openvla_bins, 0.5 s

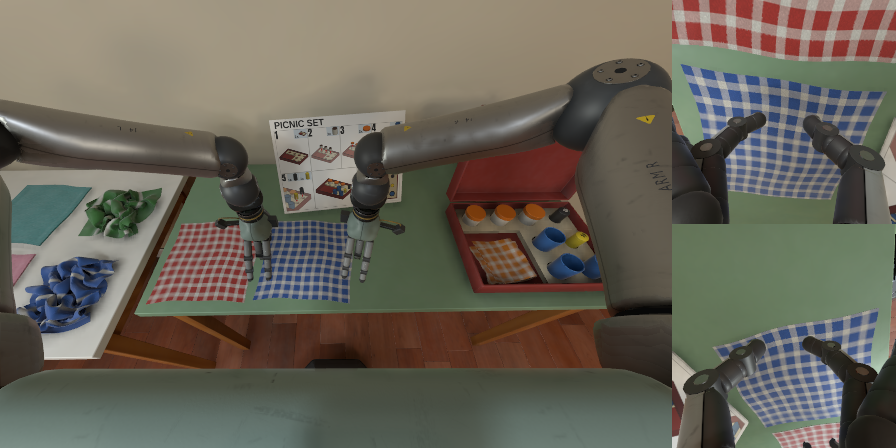R 67 57 671, 0 57 82, -23 80 -55, 36, tips 0 -28 145, 23 102 129, 0 26 146, -23 102 129. L -199 62 688, 0 59 81, -1 -81 59, 36, tips 0 28 145, 23 -102 129, 0 -25 147, -23 -99 132. Base. Head 0 54. Camera 670, 0 -58 -81

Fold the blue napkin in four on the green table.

97 135 141 128 108 99 73 128 128 128 128 128 128 128 128 128 128 128 128 130 129 131 128 128 128 73 128 128 128 128 128 128 128 128 128 128 128 128 128 128 128 128 128
